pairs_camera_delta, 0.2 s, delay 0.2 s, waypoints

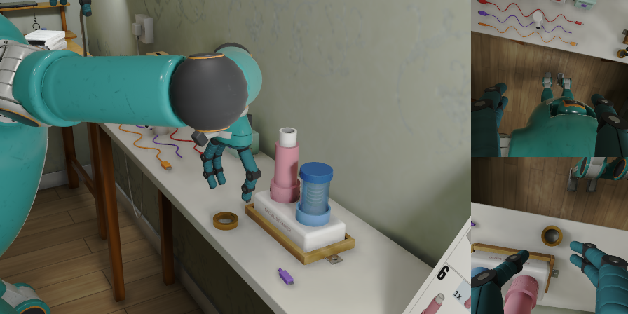R -8 54 1053, 0 91 42, -68 -31 67, 63, tips 0 -41 145, 12 39 147, -12 40 147. L -341 -319 1169, 0 91 42, 61 33 -72, 126, tips 0 75 145, 12 -74 147, -12 -74 147. Camera 572, 1 -91 -42

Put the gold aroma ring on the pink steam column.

R: position x=-10 y=+30 z=+10 rotation rx=-0.4 ry=-4.4 rz=-2.3 grip=+1 thumb thumb_x=+0 thumb_y=+0 thumb_z=+0 index index_x=+0 index_y=+1 index_z=+0 middle middle_x=+0 middle_y=+0 middle_z=+0 | L: position x=+0 y=+0 z=+0 rotation rx=-0.1 ry=+0.0 rz=+0.4
